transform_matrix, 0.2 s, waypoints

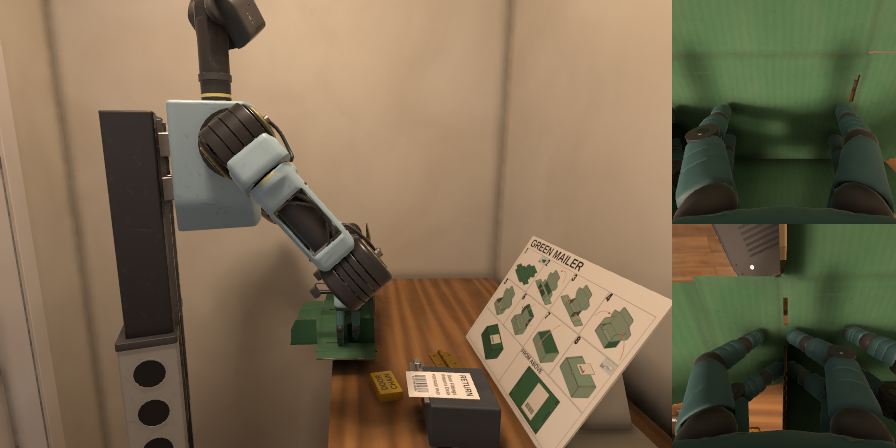R 327 -16 804, 0 -1 -100, 34 94 -1, 23, tips 19 -28 131, 19 11 131, -19 8 126, -19 -6 125. L 370 112 804, 1 -1 -100, 34 94 0, 110, tips 19 63 133, 19 -64 133, -19 -65 132, -19 61 133. Base. Camera 20 -886 1260, 30 94 -19, 95 -31 -1
right matrix: -0.942 0.336 0.003 0.327 0.336 0.942 -0.007 -0.016 -0.006 -0.006 -1.000 0.804; gripper: 0.023; thumb: 0.019 -0.028 0.131; index: 0.019 0.011 0.131; middle: -0.019 0.008 0.126; ring: -0.019 -0.006 0.125
left matrix: -0.940 0.342 0.008 0.370 0.342 0.940 -0.007 0.112 -0.010 -0.004 -1.000 0.804; gripper: 0.110; thumb: 0.019 0.063 0.133; index: 0.019 -0.064 0.133; middle: -0.019 -0.065 0.132; ring: -0.019 0.061 0.133
base: 0.000 0.000 0.000

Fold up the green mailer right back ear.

right matrix: -0.941 0.338 -0.002 0.327 0.338 0.941 -0.010 -0.018 -0.002 -0.010 -1.000 0.800; thumb: 0.019 -0.028 0.132; middle: -0.019 -0.001 0.122; ring: -0.019 0.002 0.122
left matrix: -0.923 0.342 0.175 0.326 0.337 0.940 -0.058 0.134 -0.184 0.005 -0.983 0.824; gripper: 0.111; thumb: 0.019 0.065 0.132; index: 0.019 -0.065 0.132; middle: -0.019 -0.066 0.131; ring: -0.019 0.065 0.131
